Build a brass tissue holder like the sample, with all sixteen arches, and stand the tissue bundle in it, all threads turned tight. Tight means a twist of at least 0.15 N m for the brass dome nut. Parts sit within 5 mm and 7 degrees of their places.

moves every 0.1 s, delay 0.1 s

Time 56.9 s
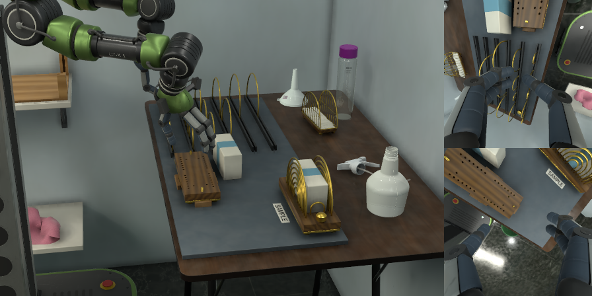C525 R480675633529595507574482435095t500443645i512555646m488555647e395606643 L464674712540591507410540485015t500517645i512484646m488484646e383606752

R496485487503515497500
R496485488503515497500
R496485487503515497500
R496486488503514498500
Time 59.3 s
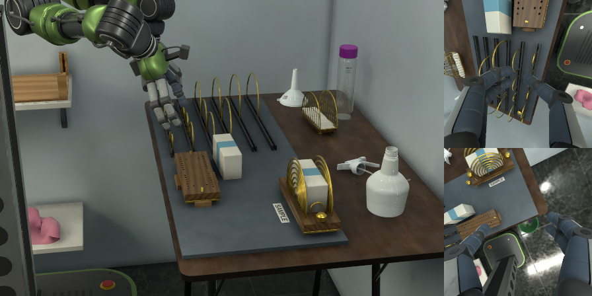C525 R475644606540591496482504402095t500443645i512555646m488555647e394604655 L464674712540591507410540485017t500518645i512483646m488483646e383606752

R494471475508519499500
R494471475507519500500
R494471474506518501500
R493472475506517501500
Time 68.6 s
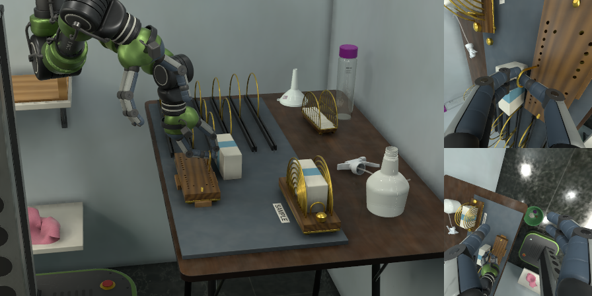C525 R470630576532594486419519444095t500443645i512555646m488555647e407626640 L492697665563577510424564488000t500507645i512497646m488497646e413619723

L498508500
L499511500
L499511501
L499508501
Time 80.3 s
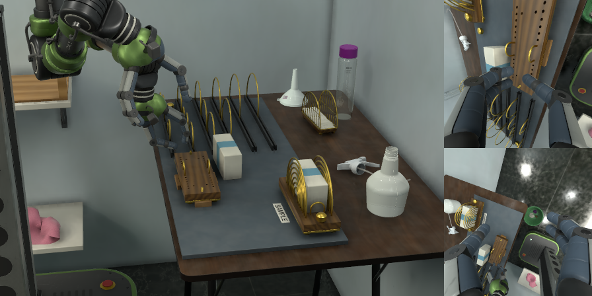C525 R470630576532594486419519444095t500443645i512555646m488555647e407626640 L471690672559580509421560488016t500517645i512484646m488484646e399624737

L489498575499499511500
L488499575499499510500
L488500574499499510500
L488500574499499510500
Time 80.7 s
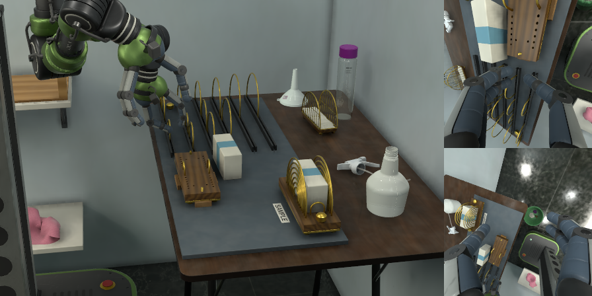C525 R470630576532594486419519444095t500443645i512555646m488555647e407626640 L467690696549587508414550486018t500518645i512483647m488483647e388626749

L489502574499499511500
L489507571499499510500
L491520557500500508500
L493532539500500505500
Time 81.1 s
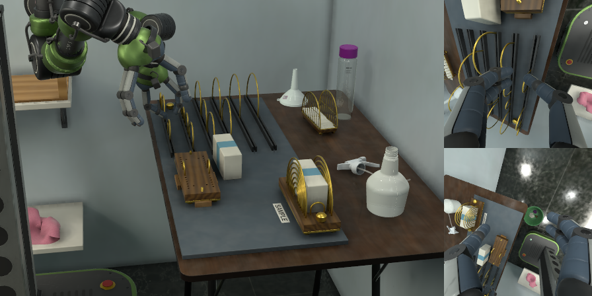C525 R470630576532594486419519444095t500443645i512555646m488555647e407626640 L463690720538592506409539485018t500518645i512483647m488483647e378625753

L497538521
L498535509
L499524503
hold
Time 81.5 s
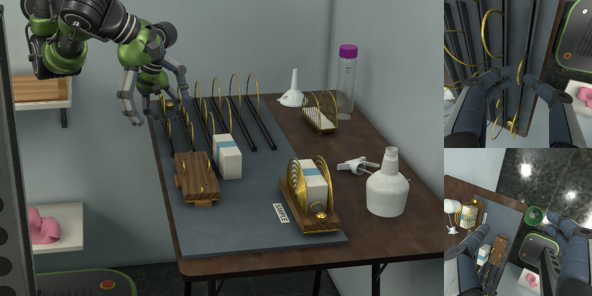C525 R470630576532594486419519444095t500443645i512555646m488555647e407626640 L461701730534594505407534485018t500518645i512483647m488483647e377625752

hold
hold
hold
L500500500t500496500i500504500m500505500
L500500499i500505500m500506500
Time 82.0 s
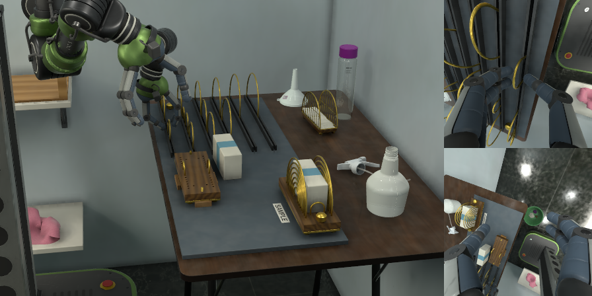C525 R470630576532594486419519444095t500443645i512555646m488555647e407626640 L461704730534594506407535485018t500518645i512483647m488483647e377625752

Lt500496500i500505500m500506500
Lt500496500i500505500m500506499
Lt500496500i500505500m500506499
Lt500496500i500505500m500506500
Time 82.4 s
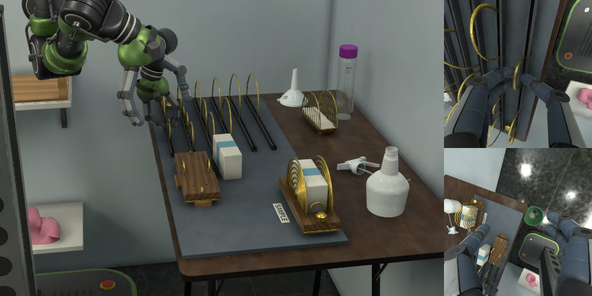C525 R470630576532594486419519444095t500443645i512555646m488555647e407626640 L461704730534594506407535485008t500513645i512488647m488489647e378625752

Lt500495500i500505500m500505500
L499498500t500495500i500505500
L499494500t500497500i500501500m500501500
L499488500t500497499i500503499m500503499
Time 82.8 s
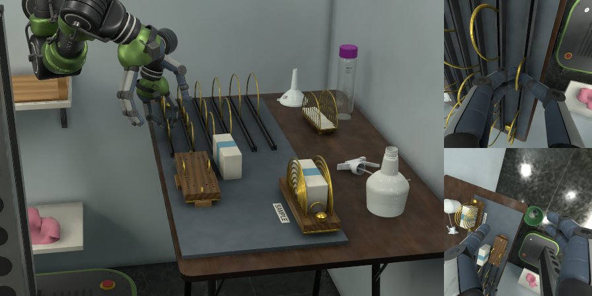C525 R470630576532594486419519444095t500443645i512555646m488555647e407626640 L461704730534594506407535485000t500508645i512494647m488495647e378625752

L501478497m500504499
L504468491i500504498
L509464479t500498499
L514465467m500502499
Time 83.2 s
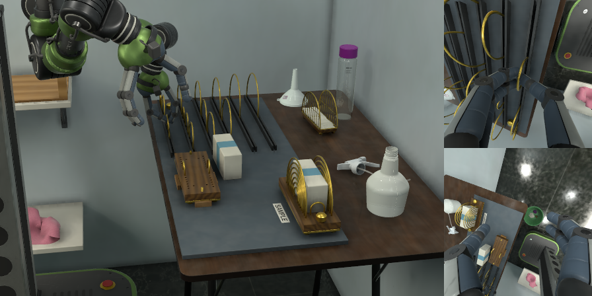C525 R470630576532594486419519444095t500443645i512555646m488555647e407626640 L462699729534594506407535485000t500506645i512496646m488497647e377625752

L520472453500500499500
L525479444
L527484437500500498500
L528487435500500498500
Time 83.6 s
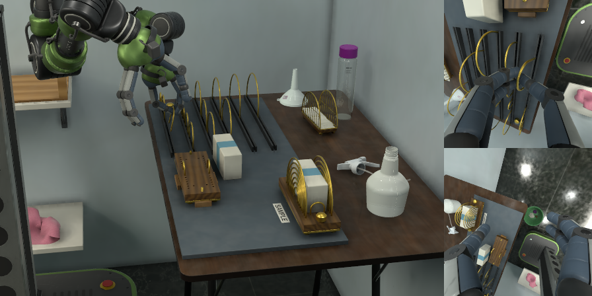C525 R470630576532594486419519444095t500443645i512555646m488555647e407626640 L468689716535593506408536485000t500506645i512496646m488497646e386625750

L528488434500500498500
L528489434500500498500
L528489434500500498500
L528491434500500498500
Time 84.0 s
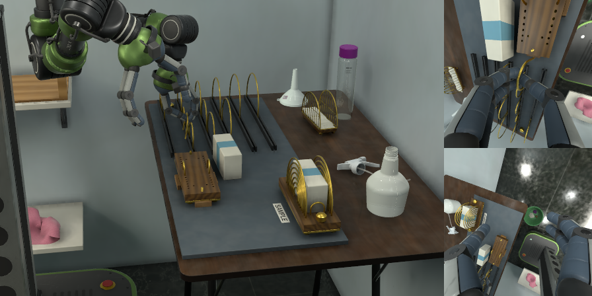C525 R470630576532594486419519444095t500443645i512555646m488555647e407626640 L478685695537593507409538485000t500506645i512496646m488497646e401624741

L527497438499500498500
L525505443499500498500
L519516455
L513524467
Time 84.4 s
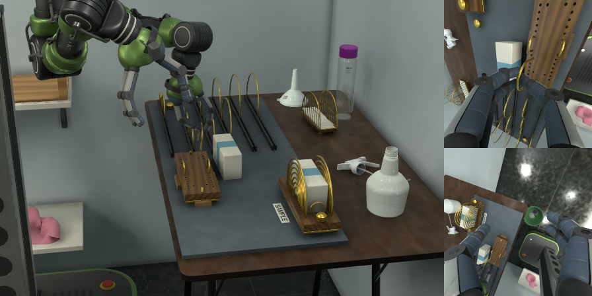C525 R470630576532594486419519444095t500443645i512555646m488555647e407626640 L488684674539592507409540485000t500506645i512496646m488497646e415619727

L507527482
L503523492
L500515498
L499507500500500499500
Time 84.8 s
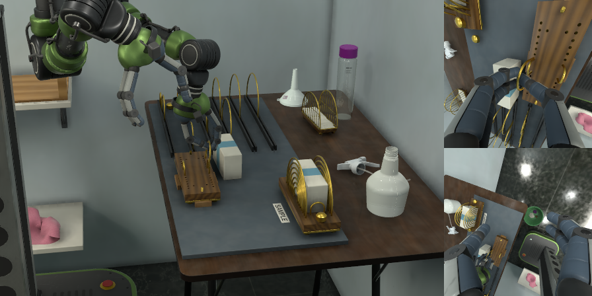C525 R470630576532594486419519444095t500443645i512555646m488555647e407626640 L492692666539592507410540485000t500506645i512496646m488497646e422615720

hold
L499500501
hold
hold
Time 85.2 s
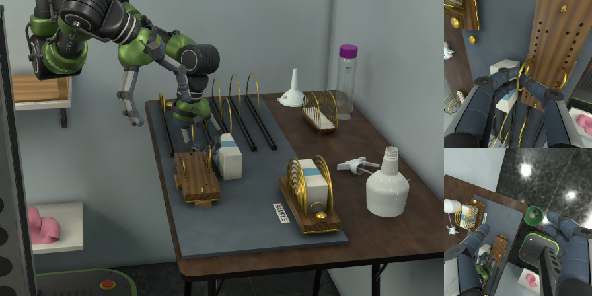C525 R470630576532594486419519444095t500443645i512555646m488555647e407626640 L492694665540591507410541485000t500506645i512496646m488497646e423614719

hold
L500499500
hold
L501500499
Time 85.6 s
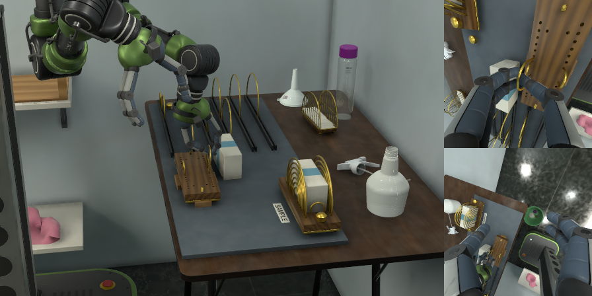C525 R470630576532594486419519444095t500443645i512555646m488555647e407626640 L492694665540591507410541485000t500506645i512496646m488497646e422614719

hold
L500503500
L500505500
L499507501
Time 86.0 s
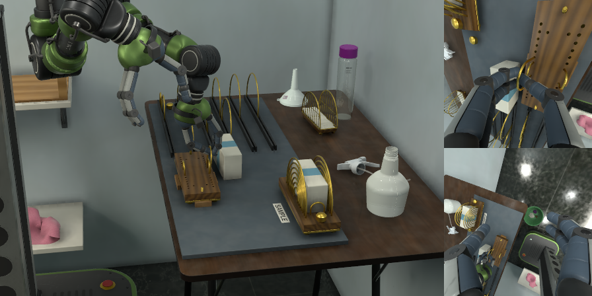C525 R470630576532594486419519444095t500443645i512555646m488555647e407626640 L493695665540591507410541485000t500506645i512496646m488497646e423614719

L499507501
hold
hold
hold
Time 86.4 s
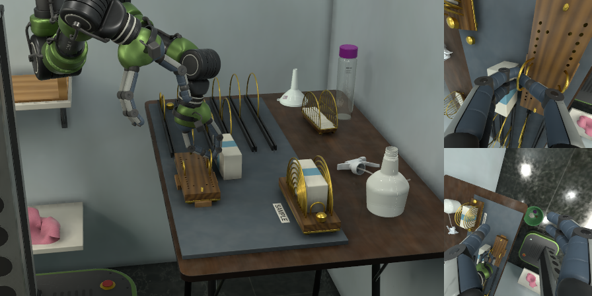C525 R470630576532594486419519444095t500443645i512555646m488555647e407626640 L493697665540591507410541485000t500506645i512496646m488497646e424613718

L499500501
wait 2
Lt500500499i500500499m500500499
Lt500506500i500493500m500493500
Lt500513501i500486501m500485501
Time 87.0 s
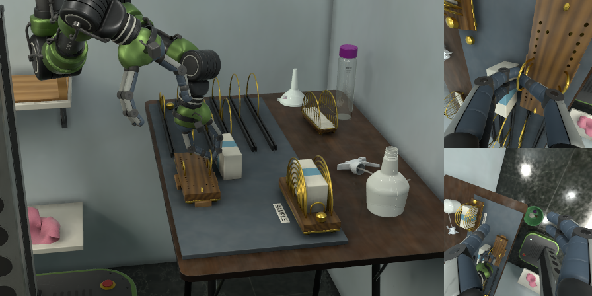C525 R470630576532594486419519444095t500443645i512555646m488555647e407626640 L493697665540591507410541485000t500507645i512496646m488497646e424613718

Lt500514501i500484501m500483501
Lt500514501m500488500
Lt500512501
Lt500512502
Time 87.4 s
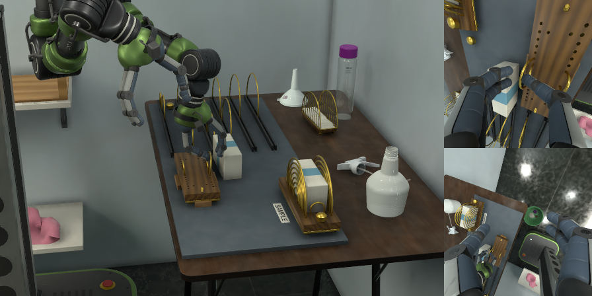C525 R470630576532594486419519444095t500443645i512555646m488555647e407625640 L493697665540591507410541485017t500516644i512482646m488481647e424613718

Lt500512502
Lt500513503
Lt500513503
Lt500513503
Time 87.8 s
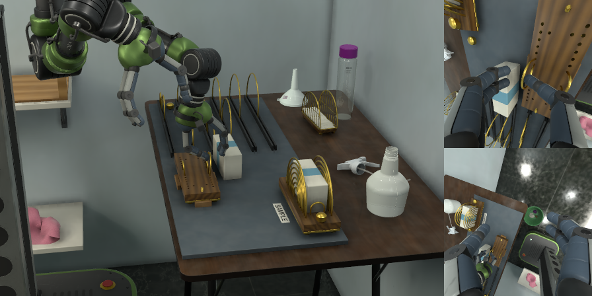C525 R470630576532594486419519444095t500443645i512555646m488555647e407625640 L493696665540591507410541485022t500519643i512479647m488479646e424613718

Lt500514503
Lt500514504
Lt500515504
L496503501t500515504
L494500501t500515504
L492496501t500516504
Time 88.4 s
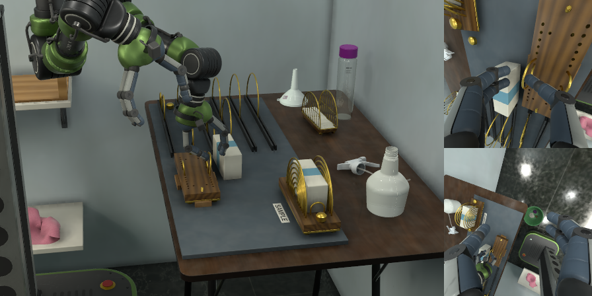C525 R470630576532594486419519444095t500443645i512555646m488555647e407625640 L493696665540591507410541485024t500520644i512479647m488479646e424613718

L490492500
L492489500t500506501
L495488500t500492498
Lt500489498
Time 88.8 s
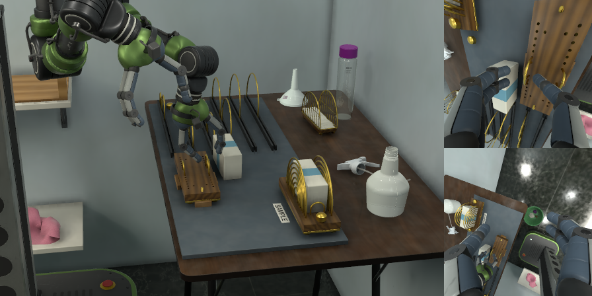C525 R470630575532594486419519444095t500443645i512555646m488555647e407626640 L491694665540591507410541485038t500534648i512479647m488479646e422615719

L498497501t500491498
hold
hold
hold
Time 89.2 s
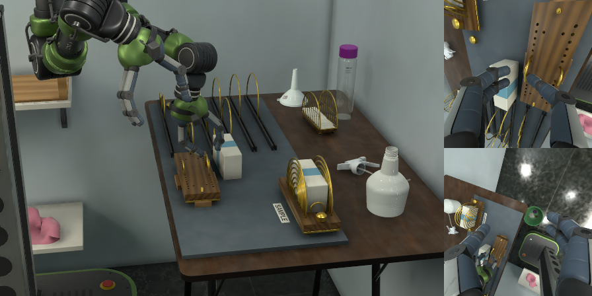C525 R470630576532594486419519444095t500443645i512555646m488555647e407626640 L491693665540591507410541485027t500523646i512479647m488479646e421615720

L499487501t500495500i500504500m500504500
L498475502t500494498i500505499m500504499
L497464511t500497500i500503500m500503500
L495462523t500493498i500505499m500505499
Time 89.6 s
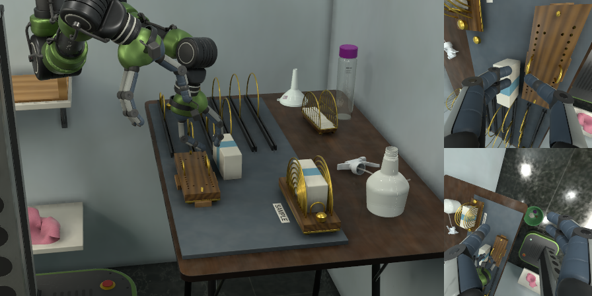C525 R470630576532594486419519444095t500443645i512555646m488555647e407626640 L491688665540591507410541485019t500518645i512482646m488482646e421615720

L492472541500500501500t500486495i500510497m500511497
L488486557500500502500t500498500i500502500m500501500
L486499568t500506502i500497501m500497501
L485506573500500502500
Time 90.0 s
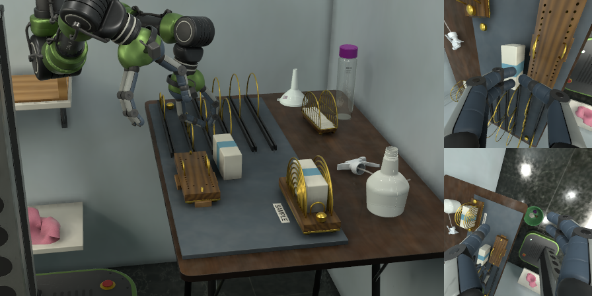C525 R470630576532594486419519444095t500443645i512555646m488555647e407626640 L488680678539592507409540485006t500511643i512488645m488488645e415620728

L485509573500500502500
L484510573
L484511572500500502500
L484511573
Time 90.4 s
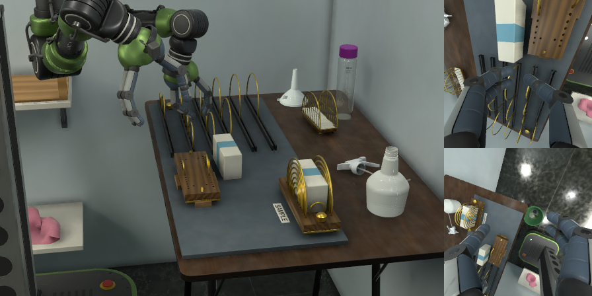C525 R470630576532594486419519444095t500443645i512555646m488555647e407626640 L483683701537593506409537485017t500518645i512484646m488484646e404624740

L485511573
L485511573
L485514572500500501500
L485518568500500502500
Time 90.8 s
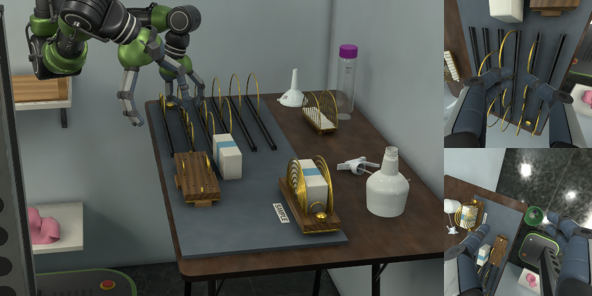C525 R470630576532594486419519444095t500443645i512555646m488555647e407626640 L478687725536593505408536485017t500518645i512484646m488484646e392625748

L488529553
L492539535
L495542517
L498536507
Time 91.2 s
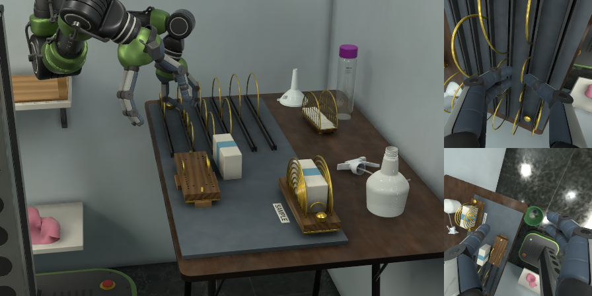C525 R470630576532594486419519444095t500443645i512555646m488555647e407626640 L474696741534594505407534485017t500518645i512484646m488484646e386625749

L499524502
hold
hold
hold
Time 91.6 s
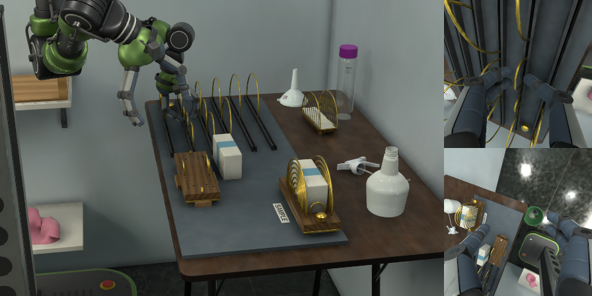C525 R470630576532594486419519444095t500443645i512555646m488555647e407626640 L474704742534594505407535485017t500518645i512484646m488484646e387626749

hold
L499499501t500497500i500503500m500503500
L499499502t500496500i500504500m500504500
Li500504500
Lt500496500i500504500m500504500
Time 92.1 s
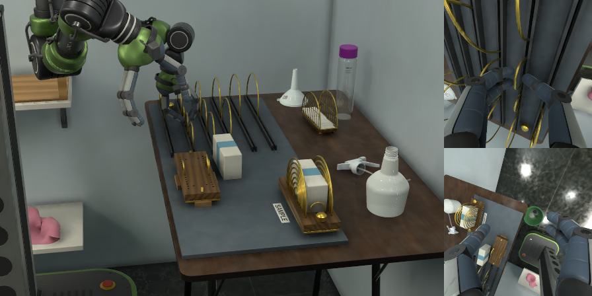C525 R470630576532594486419519444095t500443645i512555646m488555647e407626640 L473704742534594505407535485012t500515645i512486646m488486646e387626749

L499500501t500496500i500504500m500504500
Lt500496500i500504500m500504500
Lt500496500i500504500m500504500
L499499500t500496500i500504500m500504500
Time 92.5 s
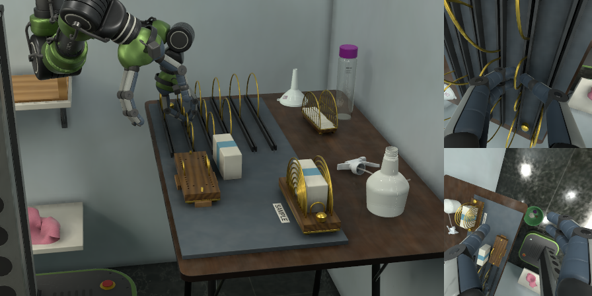C525 R470630576532594486419519444095t500443645i512555646m488555647e407626640 L473704742534594505407535485003t500511645i512491646m488490646e387626749

L499494500t500496500i500505500m500504500
L499488500t500498500i500501500m500501500
L499477498t500497499i500502499m500502499
L499467495i500502499m500502499
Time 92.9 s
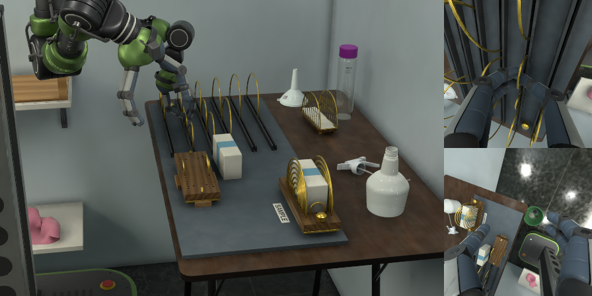C525 R470630576532594486419519444095t500443645i512555646m488555647e407626640 L473702742534594505407535485000t500507645i512494646m488494646e387625749

L499460485500500499500
L500459473500499498500
L500465457500499497500
L500473445500499497500
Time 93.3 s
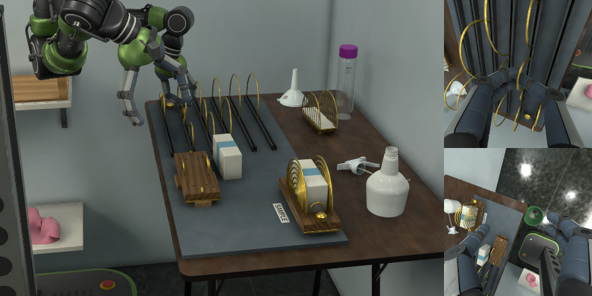C525 R470630576532594486419519444095t500443645i512555646m488555647e407626640 L474690737535593506408536484000t500506645i512495646m488495646e385625749

L500482437
L501488432500500500500
L501493431
L501496429500501500500
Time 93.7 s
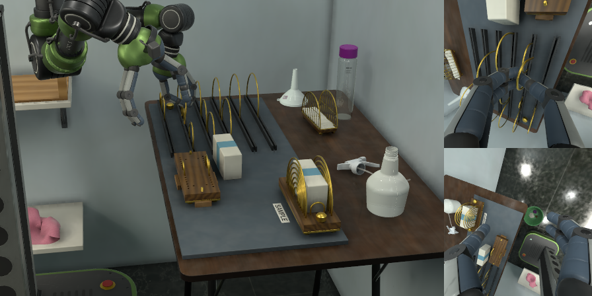C525 R470630576532594486419519444095t500443645i512555646m488555647e407626640 L475684717537593507409538484000t500506645i512495646m488495646e389626749

L500498430
L500498429
L500498430499500499500
L500499430499500498500
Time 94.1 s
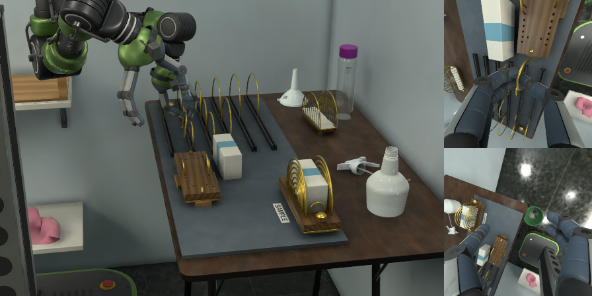C525 R470630576532594486419519444095t500443645i512555646m488555647e407626640 L476683694537592507409538485000t500506645i512495646m488495646e399625742

L500503432
L500508435499500498500
L499516446
L499523458
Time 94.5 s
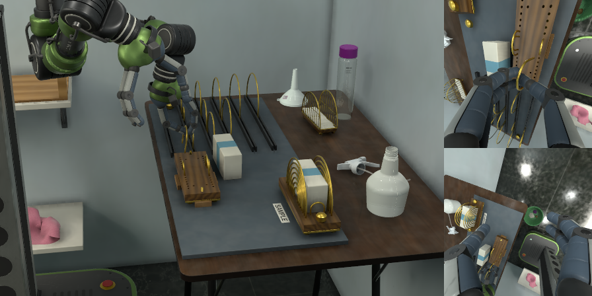C525 R470630576532594486419519444095t500443645i512555646m488555647e407626640 L477685671539592507410540484000t500506645i512495646m488495646e408622731

L499525476
L499522489
L499515497
L499507500
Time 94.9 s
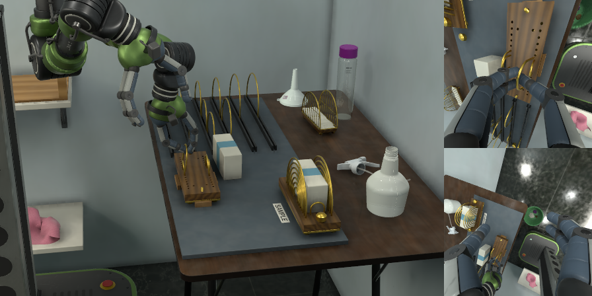C525 R470630576532594486419519444095t500443645i512555646m488555647e407626640 L477693663540592507410540484000t500506645i512495646m488495646e413619724

hold
hold
hold
hold
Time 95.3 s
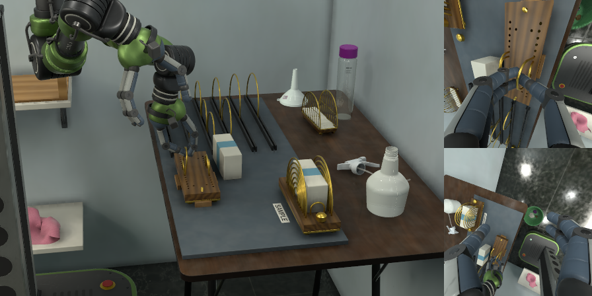C525 R470630576532594486419519444095t500443645i512555646m488555647e407626640 L477694663540592507410540484000t500506645i512495646m488495646e413619723

hold
hold
L499500500
hold
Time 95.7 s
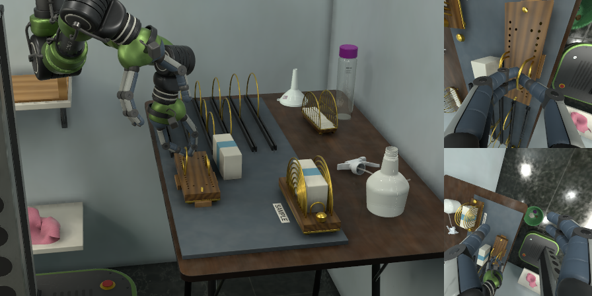C525 R470630576532594486419519444095t500443645i512555646m488555647e407626640 L477694663540592507410540484000t500506645i512495646m488495646e413619724

L500501500
L500503500500499499500
L500505501
L499507501
